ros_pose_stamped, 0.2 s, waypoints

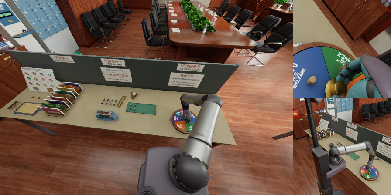R 519 -169 855, 0 -1 -100, -90 -44 0, 24, tips 16 26 124, 23 64 125, 6 64 125, -10 43 56, -22 41 51. Base. Head 8 51. Camera 19 164 1756, 62 9 -78, 14 -99 0
pose: {position: {x: 0.5190, y: -0.1692, z: 0.8548}, orientation: {x: 0.848, y: -0.531, z: 0.006, w: 0.005}}
gripper: {position: 0.0238}
thumb: {thumb_x: 0.0155, thumb_y: 0.0256, thumb_z: 0.1242}
index: {index_x: 0.0234, index_y: 0.0644, index_z: 0.1253}
middle: {middle_x: 0.0060, middle_y: 0.0643, middle_z: 0.1253}
ring: {ring_x: -0.0100, ring_y: 0.0431, ring_z: 0.0556}
little: {little_x: -0.0217, little_y: 0.0413, little_z: 0.0508}
base: {forward: 0.0000, left: 0.0000, turn_left: 0.000}
head: {pan: 0.139, tilt: 0.890}

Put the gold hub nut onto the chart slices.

pose: {position: {x: 0.5201, y: -0.1681, z: 0.8541}, orientation: {x: 0.649, y: -0.761, z: 0.004, w: 0.001}}
gripper: {position: 0.0088}
thumb: {thumb_x: 0.0189, thumb_y: 0.0466, thumb_z: 0.1181}
index: {index_x: 0.0221, index_y: 0.0546, index_z: 0.1224}
middle: {middle_x: 0.0064, middle_y: 0.0545, middle_z: 0.1213}
ring: {ring_x: -0.0103, ring_y: 0.0426, ring_z: 0.0556}
little: {little_x: -0.0211, little_y: 0.0409, little_z: 0.0517}
head: {pan: 0.137, tilt: 0.890}
